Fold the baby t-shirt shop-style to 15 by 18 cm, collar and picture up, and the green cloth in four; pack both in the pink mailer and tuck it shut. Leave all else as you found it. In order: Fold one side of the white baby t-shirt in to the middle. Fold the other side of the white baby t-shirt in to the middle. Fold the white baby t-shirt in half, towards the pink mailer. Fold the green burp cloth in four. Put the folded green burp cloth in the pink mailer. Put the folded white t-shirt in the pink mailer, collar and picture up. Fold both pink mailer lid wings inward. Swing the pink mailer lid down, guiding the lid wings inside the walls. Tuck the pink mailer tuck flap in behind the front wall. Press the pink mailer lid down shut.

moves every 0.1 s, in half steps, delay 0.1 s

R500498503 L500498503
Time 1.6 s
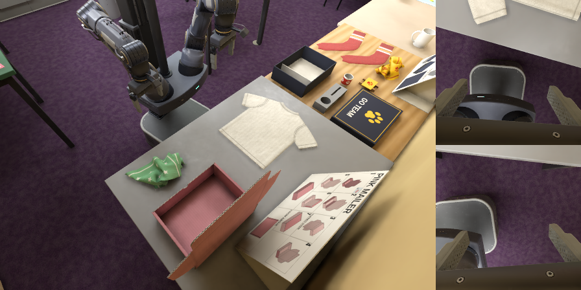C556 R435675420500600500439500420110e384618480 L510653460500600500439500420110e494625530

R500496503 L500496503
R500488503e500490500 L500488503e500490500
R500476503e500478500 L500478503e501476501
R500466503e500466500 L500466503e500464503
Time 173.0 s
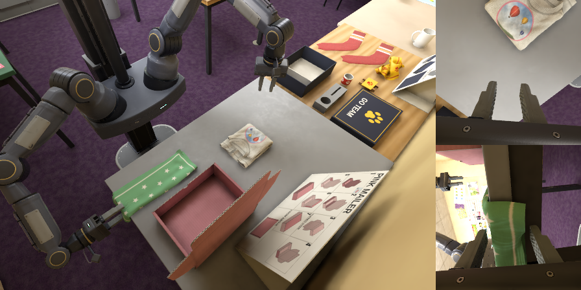C556 R419711320573510567493599493058e342660335 L551656420500600501401500513031e496572470

R507498510
R506498508
R503498506
R501494504
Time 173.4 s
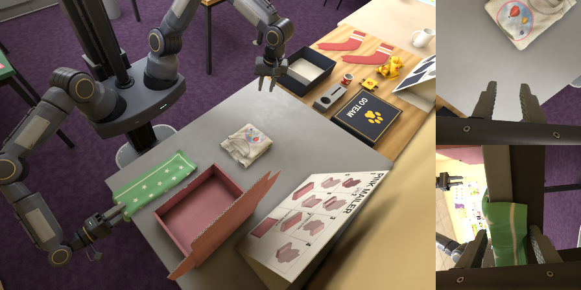C556 R420711321573510567493599493058e341660335 L551656420500600501401500513031e496572470

R500490503
R499488501e496500501
R499488501
R499490501
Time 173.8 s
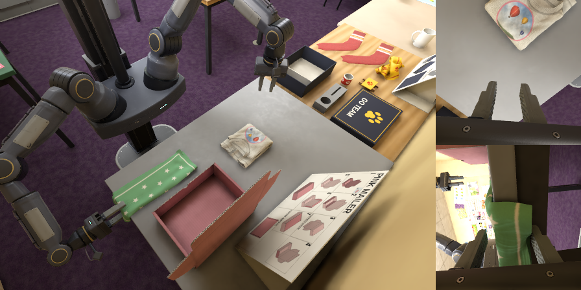C556 R420709321573510567493599493058e341659335 L551656420500600501401500513031e496572470

R499490499
R497492497
R493492496
R490494493
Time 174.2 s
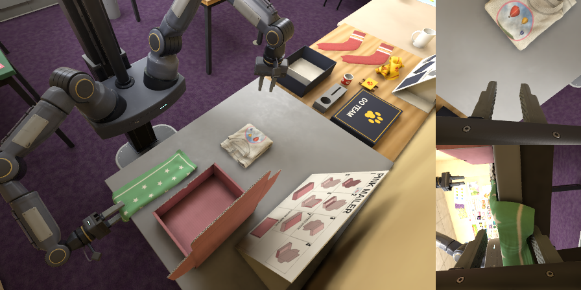C556 R420708321573510567493599493058e340658335 L551656420500600501401500513031e496572470

R489494492
R490494493
R493494496
R493494496
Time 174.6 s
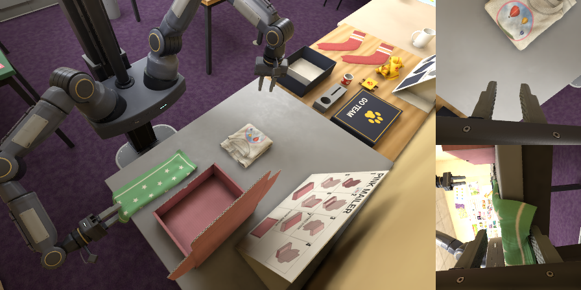C556 R417707319573510567493599493058e340658335 L551656420500600501401500513031e496572470

R493492496
R493490496
R494490497
R494490497
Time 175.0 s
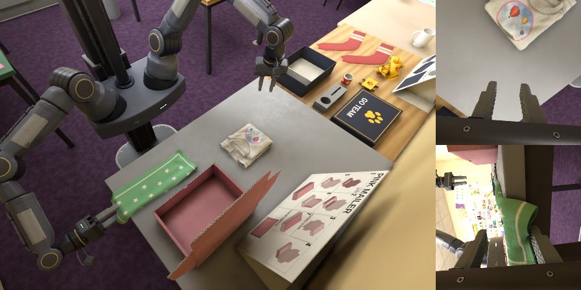C556 R416706318573510567493599493058e340657335 L551656420500600501401500513031e496572470

R494488497
R494486497
R496484499
R496482499
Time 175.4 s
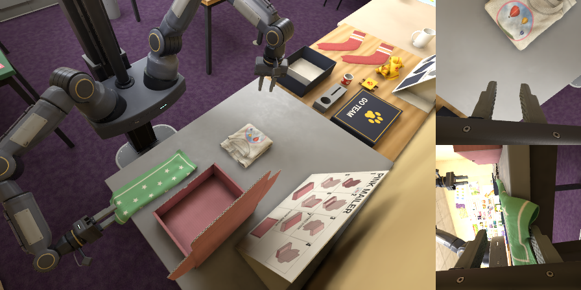C556 R415704317573510567493599493058e339656335 L551656420500600501401500513031e496572470

R497482500
R499484501
R500488503
R500490503
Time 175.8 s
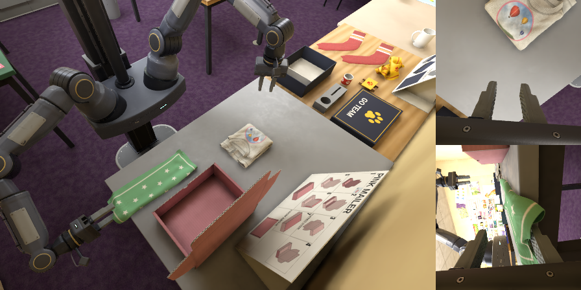C556 R415700316573510567493599493058e339654335 L551656420500600501401500513031e496572470

hold
hold
hold
R499496504
R496494507
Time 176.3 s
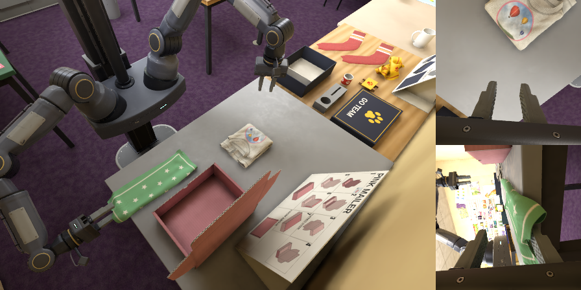C556 R415700317573510567493599493058e338653335 L551656420500600501401500513031e496572470

R492492511
R489492511
R490492510
R494492509500500500496
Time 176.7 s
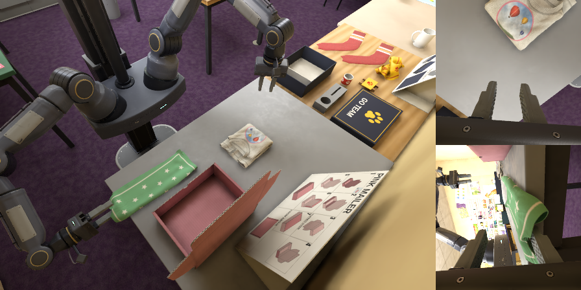C556 R413698318573510567493599493058e336651336 L551656420500600501401500513031e496572470

R501496504
R507498501500500500492
R514502500
R517502500500500500496
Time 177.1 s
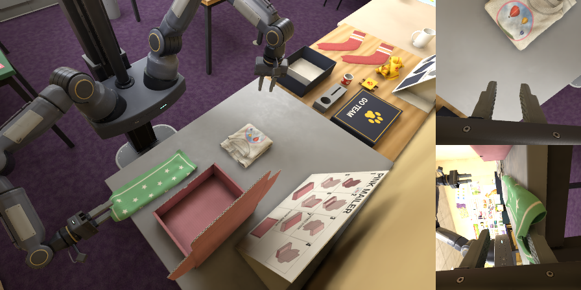C556 R414698319573510567493599493050e336651336 L551656420500600501401500513031e496572470

R517502500
R511500500499500501492
R507500501
R504500504500500500492
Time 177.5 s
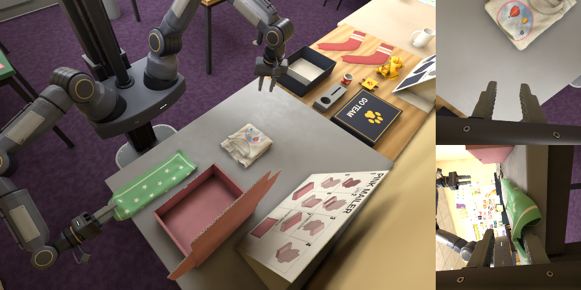C556 R417699318573511567492599493038e338651335 L551656420500600501401500513031e496572470

R501504504
R500506503499500499492
R499508501
R500508500500500500492
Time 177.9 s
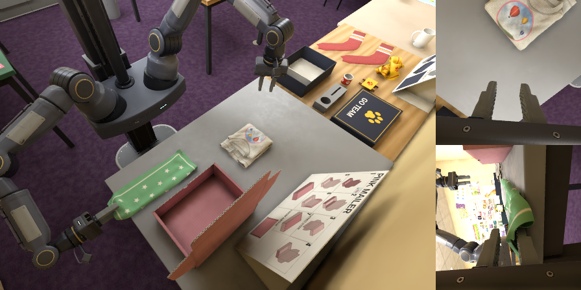C556 R417700318573510567493599492022e338652335 L551656420500600501401500513031e496572470

R499508501
R499508501500500500493
R499508501
R500508500500500500495
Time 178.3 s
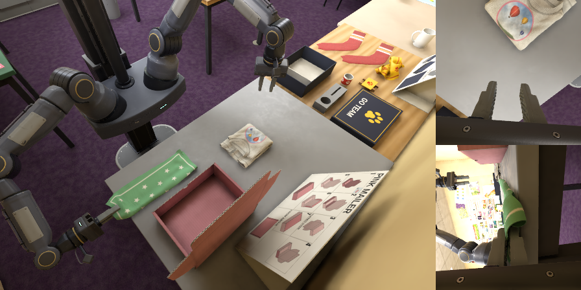C556 R417702318573510567493599493004e339654335 L551656420500600501401500513031e496572470

R500506500
R499506501
R500504503
R500504503
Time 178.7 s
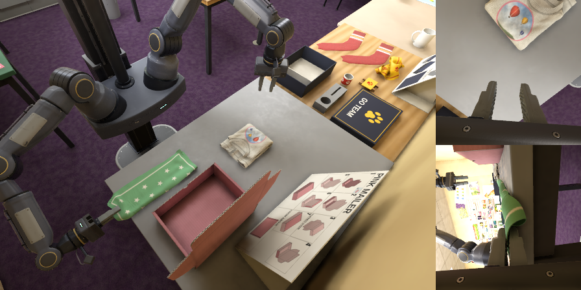C556 R417704318573510567493599493003e339655335 L551656420500600501401500513031e496572470

hold
hold
hold
hold
R500492503492500509500
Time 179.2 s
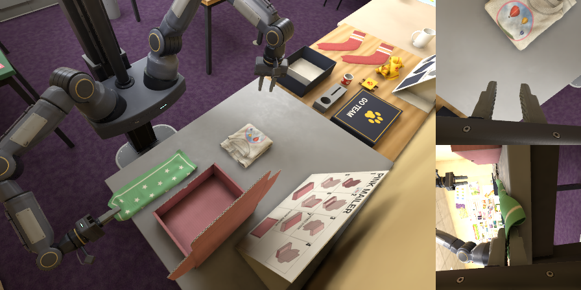C556 R417704318573510567493599493003e340655335 L551656420500600501401500513031e496572470

R500486503485500516500
R500476503482500519500e482440504
R501470504482500519500e486438503
R503466506482500519500e490430504
